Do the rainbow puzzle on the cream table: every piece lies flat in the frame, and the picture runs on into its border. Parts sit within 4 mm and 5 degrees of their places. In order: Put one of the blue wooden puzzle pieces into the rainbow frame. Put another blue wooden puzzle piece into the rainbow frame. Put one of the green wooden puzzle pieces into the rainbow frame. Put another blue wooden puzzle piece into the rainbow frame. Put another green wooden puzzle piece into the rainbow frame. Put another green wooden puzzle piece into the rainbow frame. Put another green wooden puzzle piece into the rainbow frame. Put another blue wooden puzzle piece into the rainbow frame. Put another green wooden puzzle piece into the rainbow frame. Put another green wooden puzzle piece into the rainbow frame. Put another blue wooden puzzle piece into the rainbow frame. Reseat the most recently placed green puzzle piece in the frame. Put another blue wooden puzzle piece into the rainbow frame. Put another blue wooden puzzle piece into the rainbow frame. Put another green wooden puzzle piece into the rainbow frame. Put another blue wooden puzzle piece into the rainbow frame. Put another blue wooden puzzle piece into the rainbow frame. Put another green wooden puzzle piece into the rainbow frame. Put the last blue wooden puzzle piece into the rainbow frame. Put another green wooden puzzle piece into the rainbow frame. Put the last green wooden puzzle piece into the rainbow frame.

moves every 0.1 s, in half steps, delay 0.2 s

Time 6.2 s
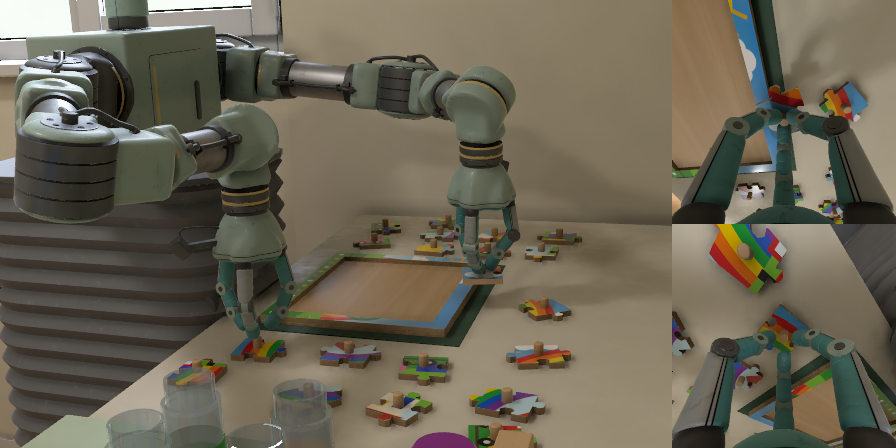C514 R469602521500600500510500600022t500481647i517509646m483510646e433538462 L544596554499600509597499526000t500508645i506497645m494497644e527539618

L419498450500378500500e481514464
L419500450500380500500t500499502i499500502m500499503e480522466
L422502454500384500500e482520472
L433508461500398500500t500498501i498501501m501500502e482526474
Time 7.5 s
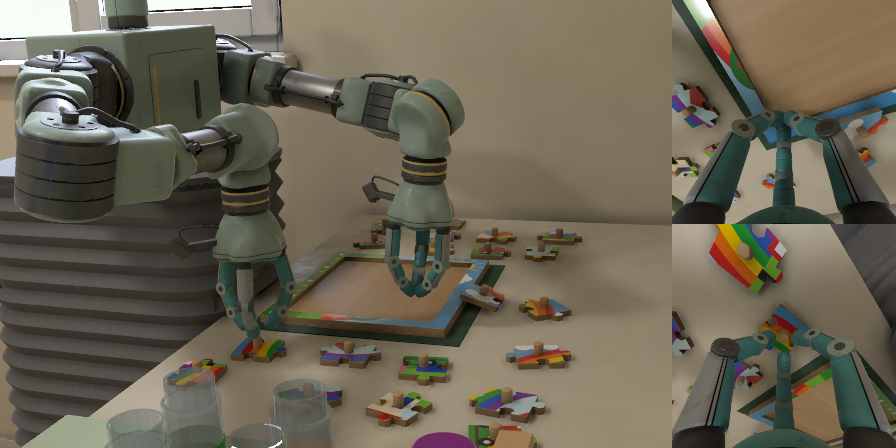C514 R469602521500600500510500600022t500481647i517509646m483510646e433538462 L524598541491600504523498597000t500507647i506496648m493496647e522546609

L536488523498556507500t500508499i507496499m493496499
L551490531496580509500t500511499i510494499m491494499
L563492538493604512500t500509500m491495500
L572494542489620513500
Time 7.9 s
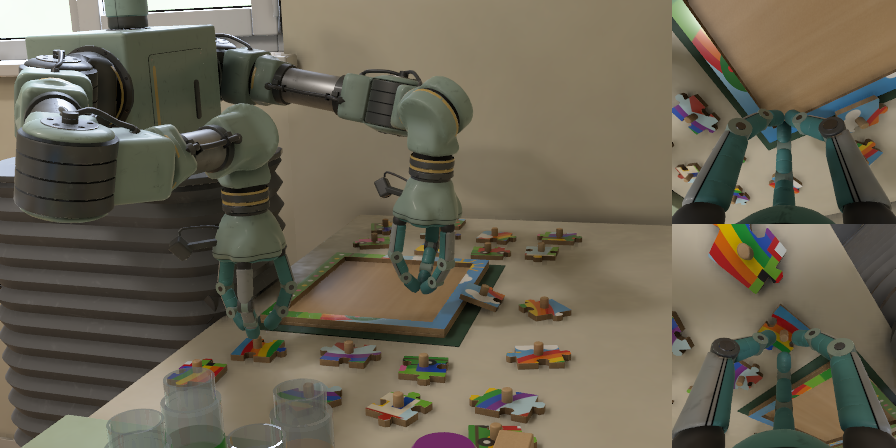C514 R469602521500600500510500600022t500481647i517509646m483510646e433538462 L528597543489599505544500590010t500514646i511494646m489494646e523542610

L578496546485628515500
L580498548484632515500
L578502548481630514500
L573504546479624512500
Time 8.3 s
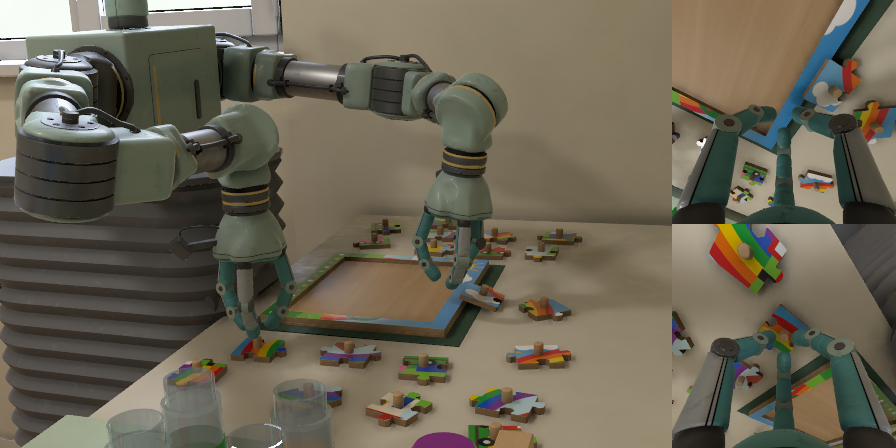C514 R469602521500600500510500600022t500481647i517509646m483510646e433538462 L539597550486599508588509546022t500519647i516491646m483491646e525536612

L563512538480604510500
L549516532483582507500
L531514522489554505500
hold
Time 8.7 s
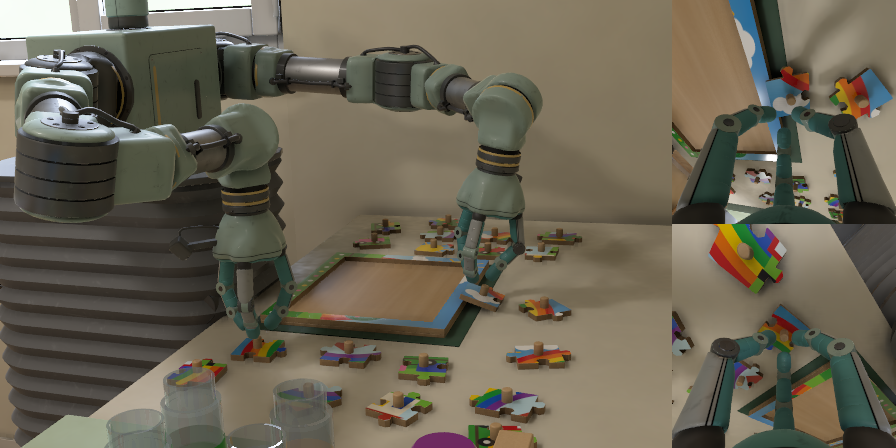C514 R469602521500600500510500600022t500481647i517509646m483510646e433538462 L550599556483598507597518485022t500519647i516490647m483491646e526534614

hold
hold
hold
L497498503
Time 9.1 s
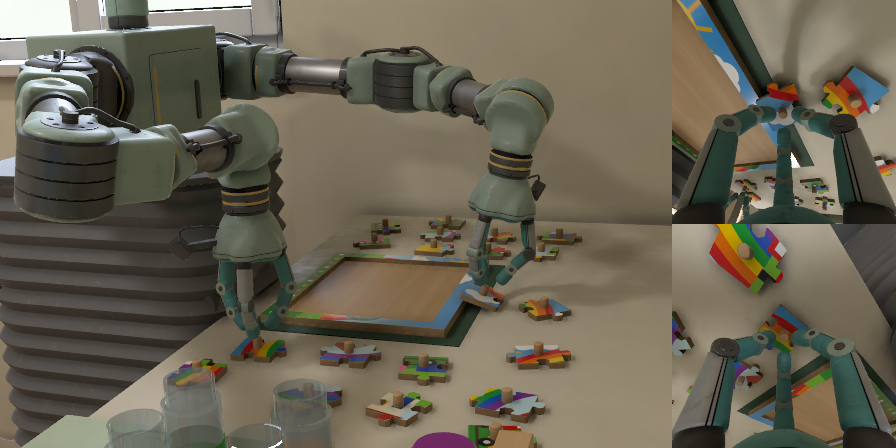C514 R469602521500600500510500600022t500481647i517509646m483510646e432538462 L551600557483598506595518476022t500519647i516490647m483491646e526535614

hold
hold
L497498503
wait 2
L493512504499500498500
L489524505t500496500i497502500m503502500
L489528505t500495500i496503500m504502500
L493522504t500495500m504502500
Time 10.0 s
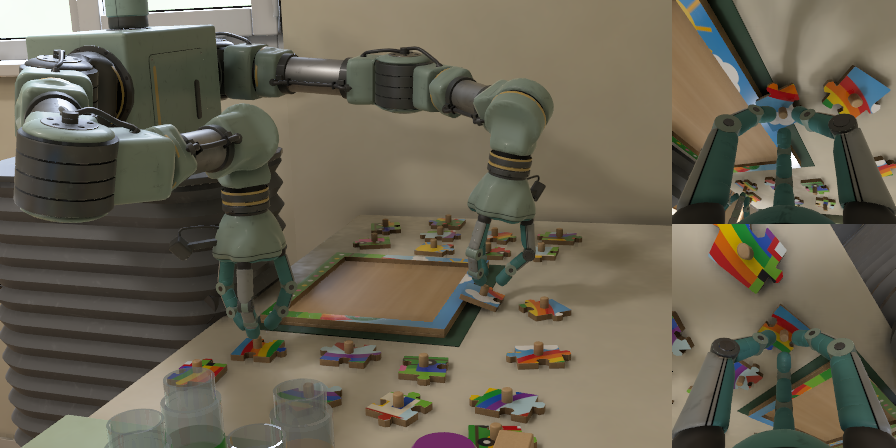C514 R469602521500600500510500600022t500481647i517509646m483510646e433538462 L551602557483598506596518476021t500518647i516491647m484491646e526536615

Lt500495500i496503500m504502500
Lt500495500i496502500m504502500
Lt500495500i495502500m504502500
L497494503t500499499i498501499m502501499
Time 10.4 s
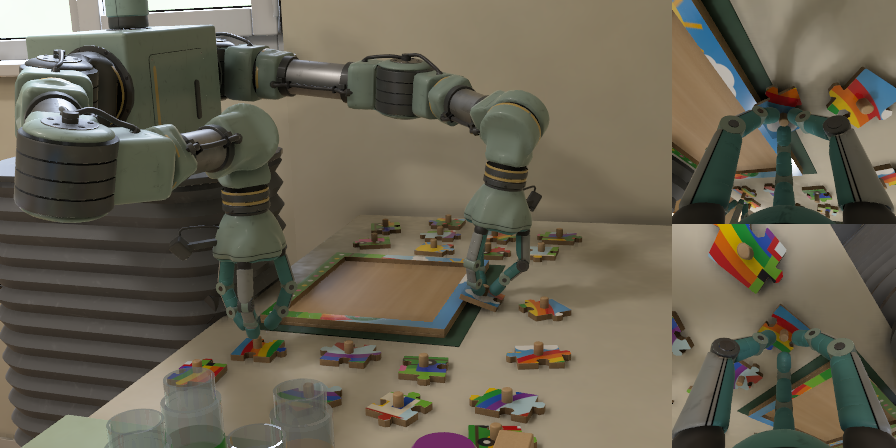C514 R469602521500600500510500600022t500481647i517509646m483510646e433538462 L550605557484598506596517476010t500512647i512494647m488493647e526538615

L494480502500498500500t500496497i494503496m506503496
L489462499499490498500t500493496i490505494m510506494
L479450491501468498500t500491495i489506493m511506493e504486505
L464450483505442496500t500492496
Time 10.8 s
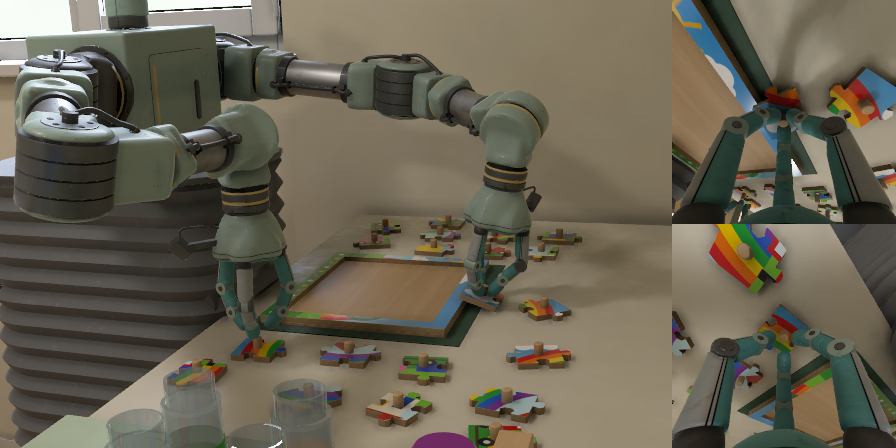C514 R469602521500600500510500600022t500481647i517509646m483510646e433538462 L550603557484598506596517477008t500511646i510494646m489494646e526536615

L451462474507416496500i490506494m510506494
L441476469509400493500
L434488467510392491500
L432494465509388489500
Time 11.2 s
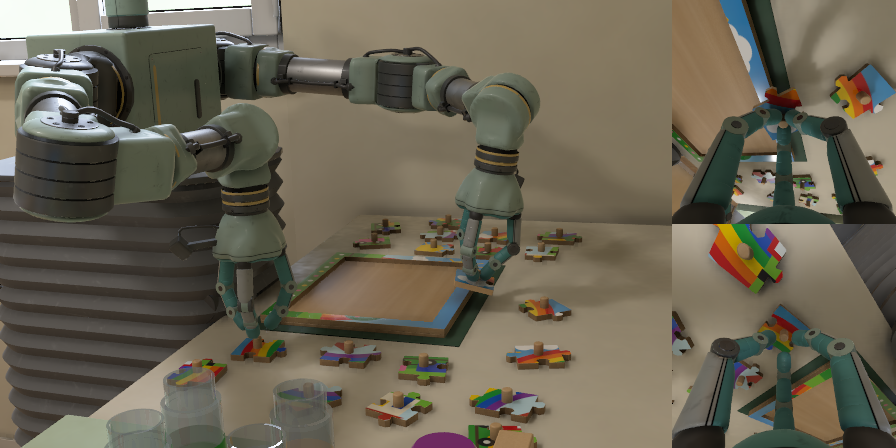C514 R469602521500600500510500600022t500481647i517509646m483510646e432538462 L544597553485599503598515512007t500510646i510495646m489494646e527536617

L431496463509386487500
L431496463506384486500
L431500463506386486500e484540480
L434500467504392484500
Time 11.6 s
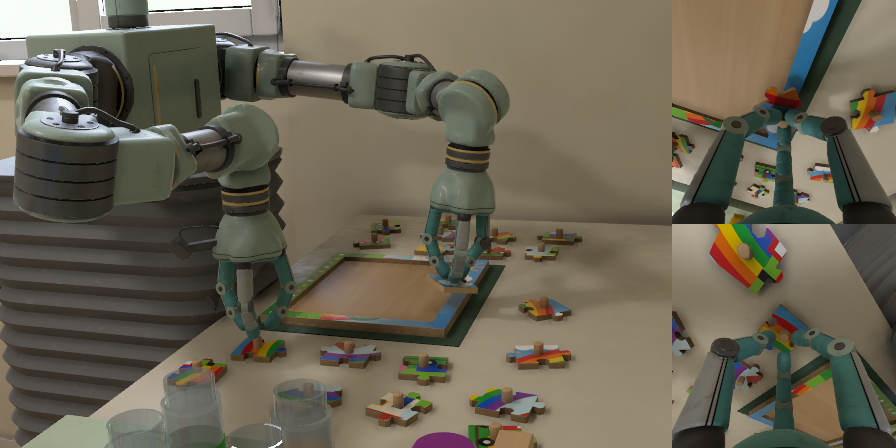C514 R469602521500600500510500600022t500481647i517509646m483510646e432538462 L534597547490599501576507565007t500510646i510495646m489494646e526540616

L444504470504406486500e482524468
L454506476502424487500e485512471
L471506485502450491500
hold
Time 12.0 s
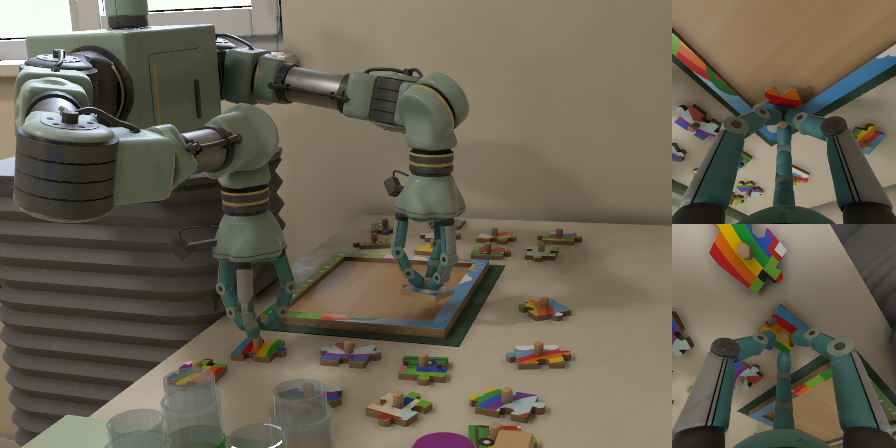C514 R469602521500600500510500600022t500481647i517509646m483510646e433538462 L526597542498600500534501594007t500510646i510495646m489494646e524544613

hold
hold
hold
hold
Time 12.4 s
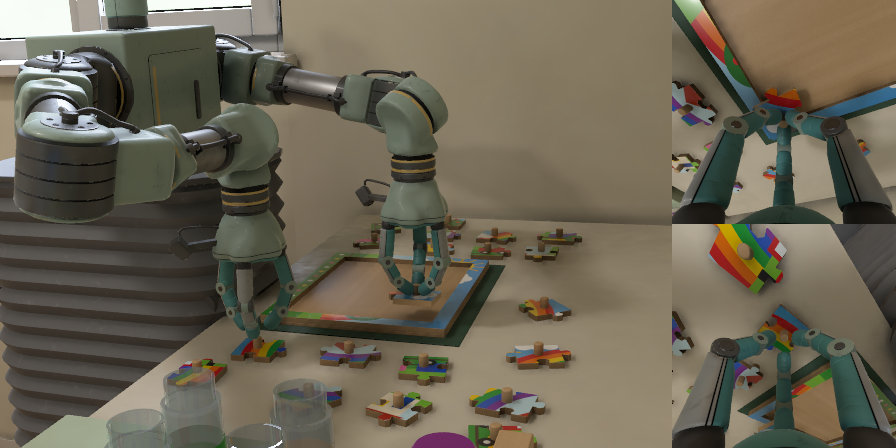C514 R469602521500600500510500600022t500481647i517509646m483510646e433538462 L524598541500600500523500597007t500510646i510495646m489494646e523544611

hold
hold
hold
L501496502
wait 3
R499514502 L497508503509500495500
R501528504t500505499i497498500m503498500 L495518504517502493500
R501532504t500506499i496498500m504498500 L495524504517502493500
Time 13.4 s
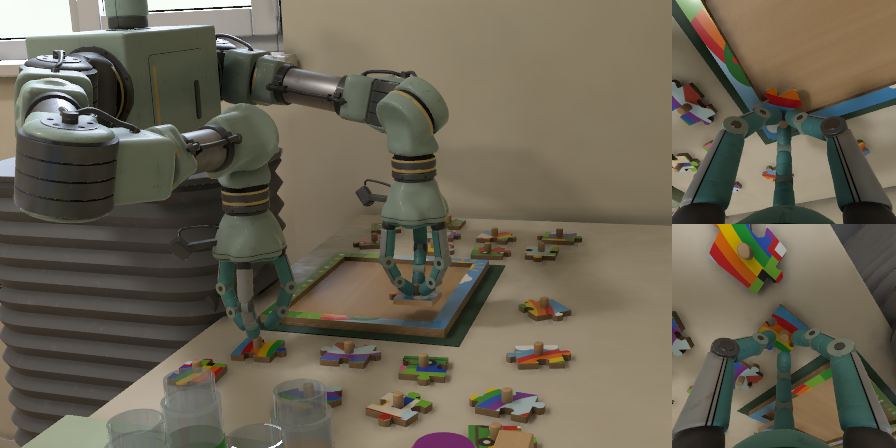C514 R469602521500600500510500600022t500481647i517509646m483510646e433538462 L524598541500600500523499597007t500510646i510495646m489494646e523544611

R501524502t500506500i496498500m504498500 L497524503
R499512502t500504500i496498500m504498500 L499520502
R499504502498500501500t500504500i496498500m504498500 L499518504
Rt500505500i496498500m504498500 L499516502e496504495
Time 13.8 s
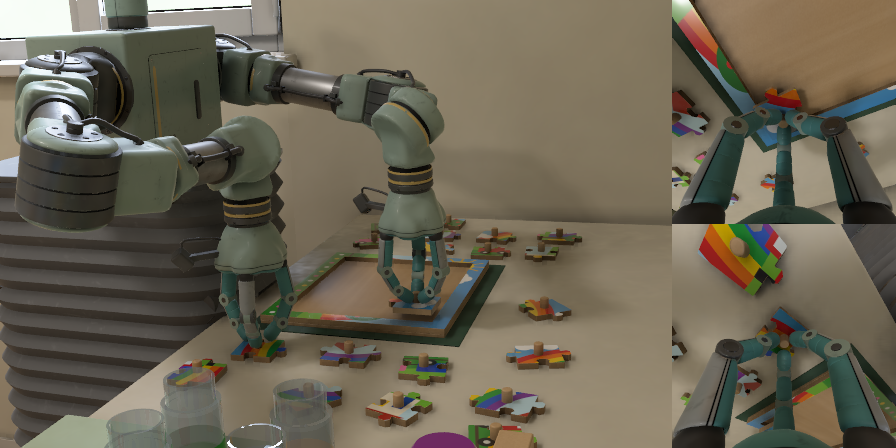C514 R470606521500600501510499600013t500487647i513508646m487508646e433541462 L524602541503600508523492597007t500510646i510495646m489494646e522544607

R499498502t500501500i499500500m501500500 L501514502t500494497i492504496m508504496e498496494
Rt500503498i495497497m505497497 L500510500t500498499i497501499m503501499e498494492
R499496502t500506496i491494494m509495494 L500506500t500501500i501500500m499500500e497502497
R499478502500498500500t500508495i489493493m511493493 Lt500502500i502499500m498499500e497504497
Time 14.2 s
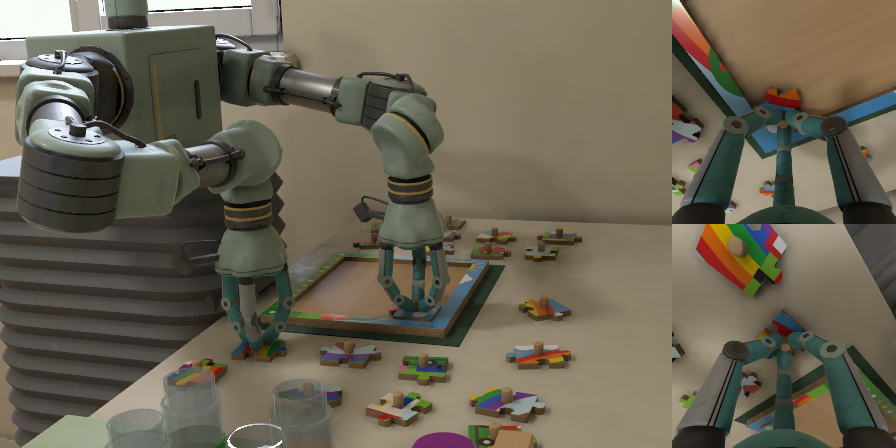C514 R470607521500600500510500600009t500489647i511507647m489507647e433541462 L524605541503600508523491597008t500511646i510494646m489494646e521544607

R504458505500494500500m510494494 L499500502t500503500i503498500m497498500
R519442515500474500500i490495494 L499496502t500504500i504497500m496498500
R537440529500448500500 L499490502t500506500i505496500m495497500
R556450544500422500500 L499476504i505496501m494497501
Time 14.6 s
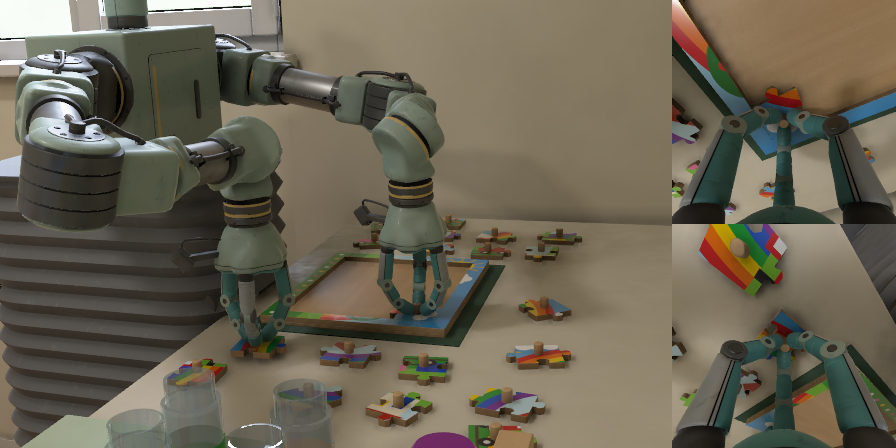C514 R470604521500600500508500600007t500490646i511506646m489506646e434538462 L524605541503600508523492597012t500514646i512494646m487493646e521544607

R570466555500402500500 L503462512m498498500
R577482559500392500500 L514456534i501500500m500500501
R580490562500388500500 L525458559498500501500
R580496562500386500500e594466554 L540468590
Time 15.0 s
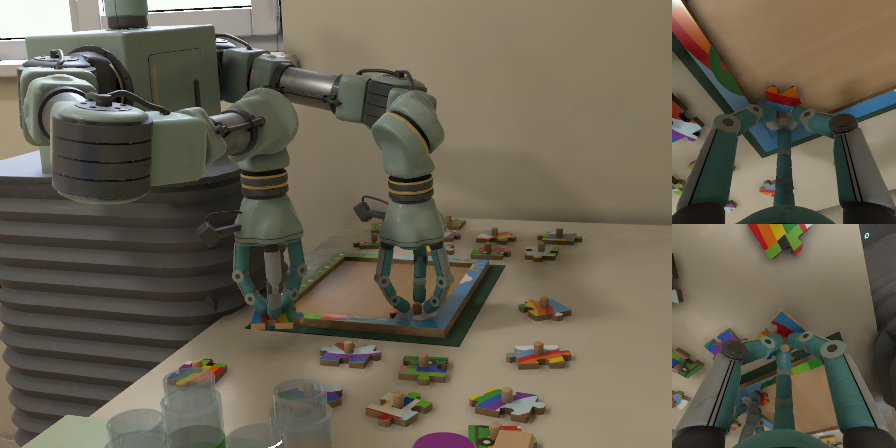C514 R480597528500600500463500593007t500490646i511506646m489506646e447533467 L524601542503600508523492597023t500519646i517490646m483490646e522542608

R583496564499384498500 L551476612496500501500
R580498562499384498500 L557486627
R580496562499384498500 L561492632497498503500
R580496562499384498500 L561496634497498503500
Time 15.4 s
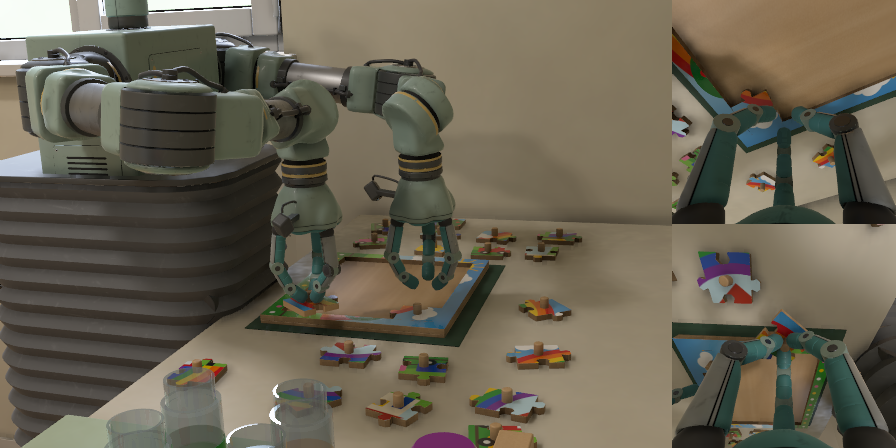C514 R491596536500600500422500562007t500490646i511506646m489506646e461528476 L530598554503600507523493597022t500519646i517491646m483490647e529539624

R580496562500384500500 L561496634
R582496562500384500500 L562496636496500501500
R582498562502384499500 L560496637496500501500
R582498560502384499500 L562498636496500501500
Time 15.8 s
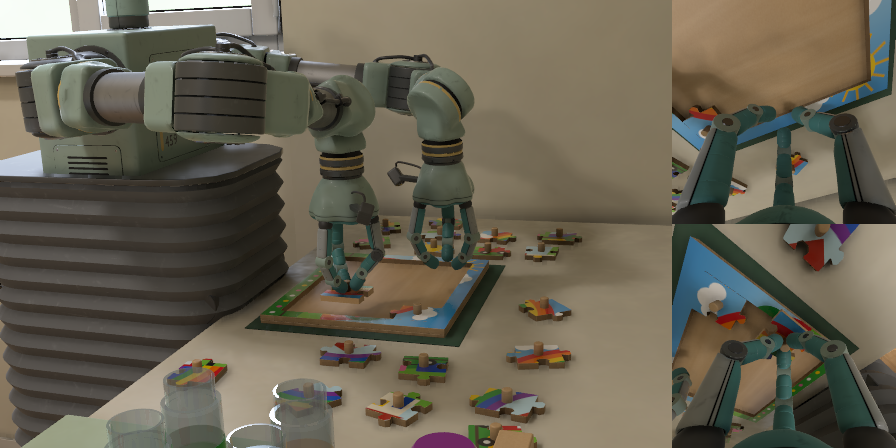C514 R503596545500600500400500506007t500490646i511506646m489506646e472523486 L540597574502600505523495597022t500519646i517491646m483491647e533539644

R580498560501384498500 L559498635496500501500
R580496560499384498500 L561500634
R580498560499384498500 L561502632496500501500
R579500559499388498500 L557506627
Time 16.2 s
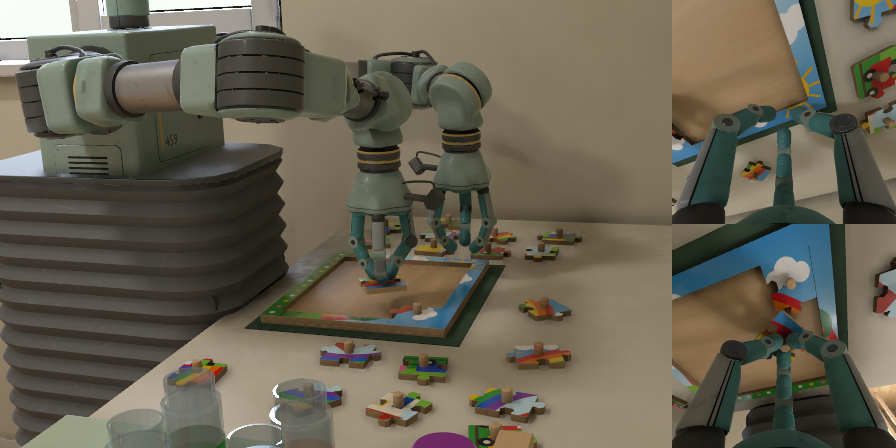C514 R516597554499600500414500449007t500490646i511506646m489506646e481520498 L549597594501600502523497597022t500519646i517491646m483491647e532539664

R576504555502392499500 L554512618496498501500
R566508548502406499500 L542520596
R550512538502424499500 L531524572
R531510522499450498500 L519520545
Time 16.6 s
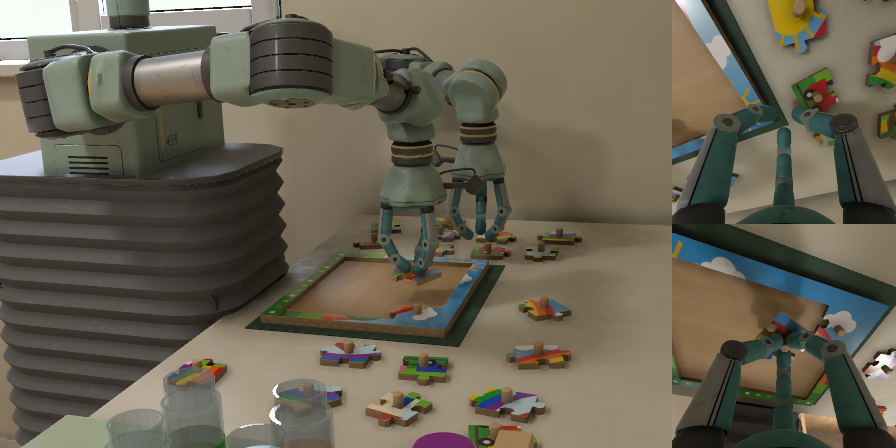C514 R529597564499600500462500408007t500490646i511506646m489506646e488518511 L559599615500600500522500597022t500519646i517491646m483491647e528539679

R515506510
hold
hold
hold
